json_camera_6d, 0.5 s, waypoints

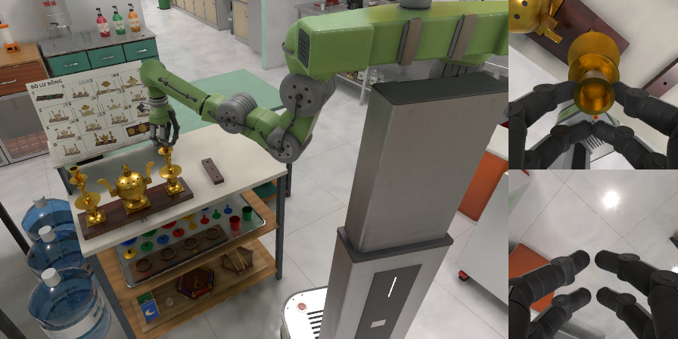R 731 -194 1363, 8 62 78, -97 -12 20, 3, tips 19 -10 146, 18 10 146, -18 10 147, -18 -10 147. L -308 -97 1204, 2 79 61, 38 -57 73, 24, tips 19 20 146, 18 -20 147, -18 -8 142, -18 7 143. Base. Camera 901, -3 -79 -61
{"right": {"position": [0.731, -0.194, 1.363], "rotation": [-0.220, 0.772, -0.596, -0.972, -0.124, 0.199], "gripper": 0.003, "thumb": [0.019, -0.010, 0.146], "index": [0.018, 0.010, 0.146], "middle": [-0.018, 0.010, 0.147], "ring": [-0.018, -0.010, 0.147]}, "left": {"position": [-0.308, -0.097, 1.204], "rotation": [-0.926, -0.212, 0.312, 0.376, -0.573, 0.728], "gripper": 0.024, "thumb": [0.019, 0.020, 0.146], "index": [0.018, -0.020, 0.147], "middle": [-0.018, -0.008, 0.142], "ring": [-0.018, 0.007, 0.143]}, "base": [0.000, 0.000, 0.000]}

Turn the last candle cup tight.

{"right": {"position": [0.731, -0.194, 1.363], "rotation": [-0.220, 0.773, -0.596, -0.972, -0.123, 0.199], "gripper": 0.004, "thumb": [0.019, -0.010, 0.147], "index": [0.018, 0.010, 0.146], "middle": [-0.018, 0.010, 0.146], "ring": [-0.018, -0.010, 0.147]}, "left": {"position": [-0.314, -0.092, 1.198], "rotation": [-0.586, -0.482, 0.651, 0.810, -0.375, 0.452], "gripper": 0.030, "thumb": [0.019, 0.024, 0.146], "index": [0.018, -0.023, 0.146], "middle": [-0.018, -0.012, 0.143], "ring": [-0.018, 0.011, 0.143]}, "base": [0.000, 0.000, 0.000]}
